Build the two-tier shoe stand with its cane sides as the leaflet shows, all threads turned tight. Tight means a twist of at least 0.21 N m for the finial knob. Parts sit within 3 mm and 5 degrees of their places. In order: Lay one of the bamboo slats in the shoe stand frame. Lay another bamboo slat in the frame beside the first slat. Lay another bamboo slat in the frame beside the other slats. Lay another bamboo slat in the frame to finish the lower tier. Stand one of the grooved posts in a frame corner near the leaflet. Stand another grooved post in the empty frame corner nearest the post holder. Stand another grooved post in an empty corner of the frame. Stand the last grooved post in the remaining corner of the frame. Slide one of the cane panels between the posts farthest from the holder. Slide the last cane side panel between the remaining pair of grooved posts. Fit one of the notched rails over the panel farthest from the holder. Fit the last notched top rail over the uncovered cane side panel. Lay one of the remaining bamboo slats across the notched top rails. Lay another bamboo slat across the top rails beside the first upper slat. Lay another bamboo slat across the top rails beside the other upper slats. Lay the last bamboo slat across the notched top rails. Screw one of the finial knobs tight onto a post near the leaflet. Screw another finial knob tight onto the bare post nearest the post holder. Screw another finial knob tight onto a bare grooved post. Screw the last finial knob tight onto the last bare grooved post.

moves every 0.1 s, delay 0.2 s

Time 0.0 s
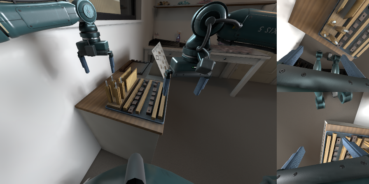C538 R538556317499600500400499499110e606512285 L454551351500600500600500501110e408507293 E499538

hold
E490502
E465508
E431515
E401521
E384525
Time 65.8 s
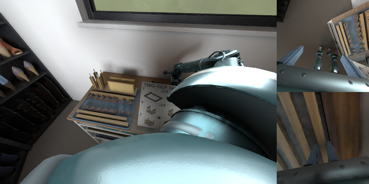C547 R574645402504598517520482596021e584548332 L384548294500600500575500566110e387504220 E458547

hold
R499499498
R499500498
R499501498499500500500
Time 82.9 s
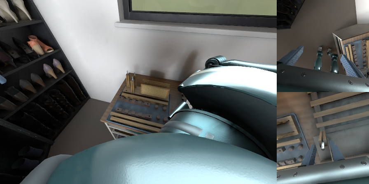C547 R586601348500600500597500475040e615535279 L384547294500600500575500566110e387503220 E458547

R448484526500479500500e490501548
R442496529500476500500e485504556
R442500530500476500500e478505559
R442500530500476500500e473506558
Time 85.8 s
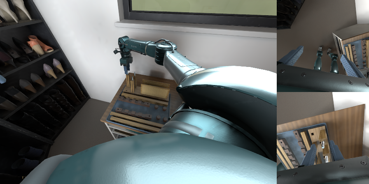C547 R478610404500600500528500596040e527548348 L384547294500600500575500566110e387503220 E458547

R501524500
R500518500
R499509501
R500503500
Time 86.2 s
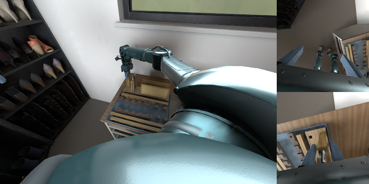C547 R478622404500600500528500596040e524553347 L384547294500600500575500566110e387503220 E458547

hold
R500500500500500500460
hold
R500500500
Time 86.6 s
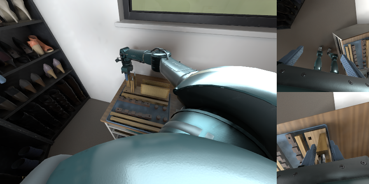C547 R478623404500600500528500596040e524553346 L384547294500600500575500566110e387503220 E458547

hold
hold
hold
hold
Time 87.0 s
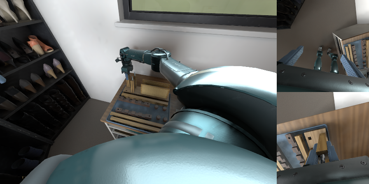C547 R478623404500600500528500596023e524553346 L384547294500600500575500566110e387503220 E458547

hold
R500488500
R500474500
R502457500
R503446500
R506439500
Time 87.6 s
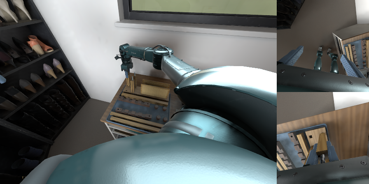C547 R478613404500600500528500596023e527548348 L384547294500600500575500566110e387503220 E458547

R508437500
R510437500
R512438500
R517440500
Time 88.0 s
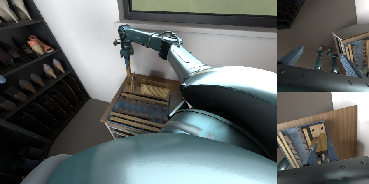C547 R482586404500600500528500596023e532536349 L384547294500600500575500566110e387503220 E458547

R524447500
R540471499
R554498499
R561515500
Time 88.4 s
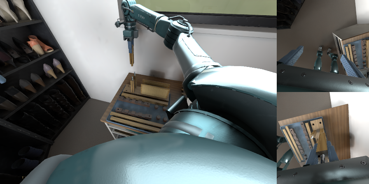C547 R493565404500600500528500596023e541528348 L384547294500600500575500566110e388503220 E458547

R560522499
R559524498
R559524499
R559523499
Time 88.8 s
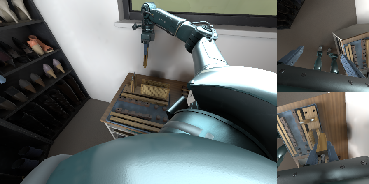C547 R519573403500600500528500596023e563533344 L384547294500600500575500566110e387503220 E458547

R559523499
R559524499
R559524499
R559523499
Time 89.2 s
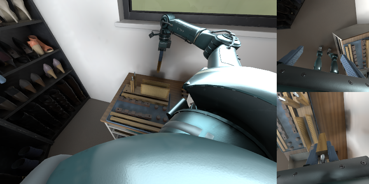C547 R545584402500600500528500596023e580537336 L384547294500600500575500566110e387503220 E458547

R558523499
R559523499
R559523499500501500500
R559524499
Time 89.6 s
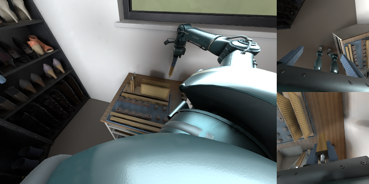C547 R571594402500600500528500596023e589539329 L384547294500600500575500566110e387503220 E458547

R558524500
R554525500
R547527499
R531524499500500499500
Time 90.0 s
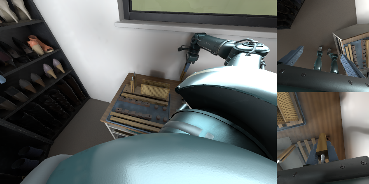C547 R596604401499600500529500596023e591539327 L384547294500600500575500566110e387503220 E458547

R517519500
R506511500
hold
hold
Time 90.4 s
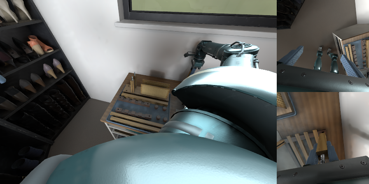C547 R605613401500600500529500596023e589542329 L384547294500600500575500566110e387503220 E458547

hold
hold
R499506501
R500513501
R500514500
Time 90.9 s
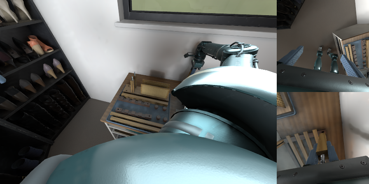C547 R605613401500600500529500596023e589542330 L384547294500600500575500566110e387503220 E458547

R500511499
R500509499
R500507500
hold
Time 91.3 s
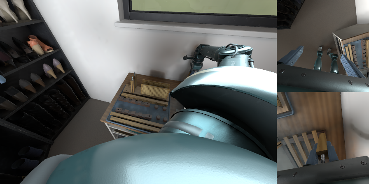C547 R605619401500600500529500596023e587543331 L384547294500600500575500566110e387503220 E458547

R500501500
R500500500
hold
R500501500
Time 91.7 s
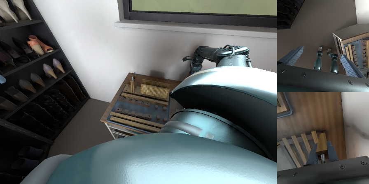C547 R605620401500600500529500596023e586544331 L384547294500600500575500566110e387503220 E458547

R500505500
R500509500
R500510500
R500508500
R500504500
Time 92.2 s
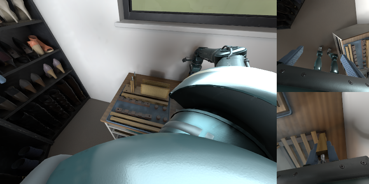C547 R605623401500600500529500596023e585545332 L384547294500600500575500566110e387503220 E458547

hold
hold
R500501500500500500517
hold
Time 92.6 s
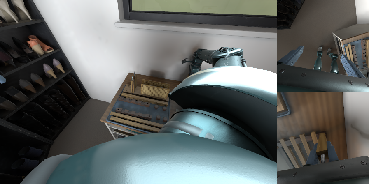C547 R605624401500600500529500596023e585546333 L384547294500600500575500566110e387503220 E458547

hold
hold
R500498500
R500488500
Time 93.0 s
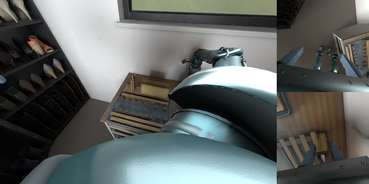C547 R605624401500600500529500596040e585546332 L384547294500600500575500566110e387503220 E458547

R499475500
R496459500
R490450500
R473457500
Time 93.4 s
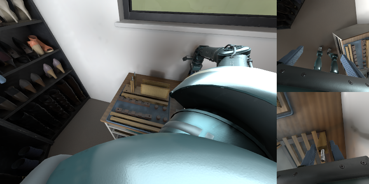C547 R604614401500600500529500596040e589542329 L384547294500600499575500566110e387503220 E458547

R454472499
R442486499
R437495499
R436499498
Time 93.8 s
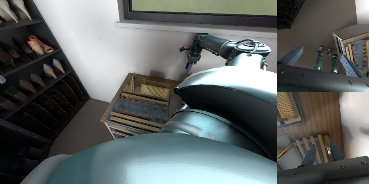C547 R583600401501600500529500596040e592539326 L384547294500600499575500566110e387503220 E458547

R436499498
R437499498
R437499499
R437500499
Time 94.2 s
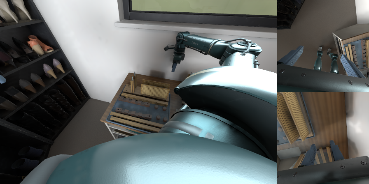C547 R559600401501600500529500596040e587540331 L384547294500600499575500566110e387503220 E458547

R437500499500499500500e472500520
R437499499
R437498499
R437499498500500501500
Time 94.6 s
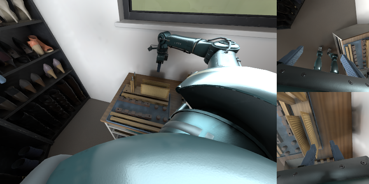C547 R531600400501600500528500596040e574541339 L384547294500600499575500566110e387503220 E458547

R438499499
R441500499
R446502499
R461505499
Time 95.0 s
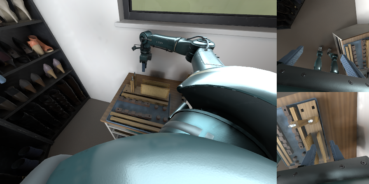C547 R502600400500600500528500596040e557542346 L384547294500600500575500566110e387503220 E458547

R476507499
R490506500
hold
hold
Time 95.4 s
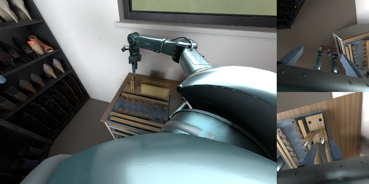C547 R492602400500600500528500596040e547543348 L384547294500600500575500566110e387503220 E458547

hold
R500508500
R500518500
R500526500500499500500
R500529500
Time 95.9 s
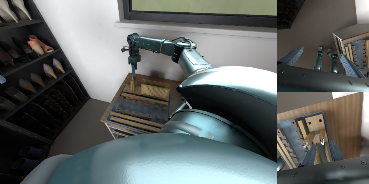C547 R492604400500600500528500596040e546545348 L384547294500600500575500566110e387503220 E458547

R500530500
R500529500
R500524500
R500517500
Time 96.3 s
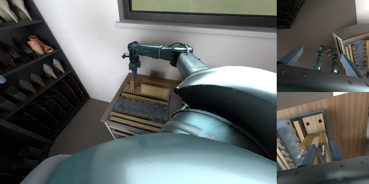C547 R492617400500600500527500596040e545550348 L384547294500600500575500566110e387503220 E458547

R500509500
hold
R500500500
R500500500500500500460
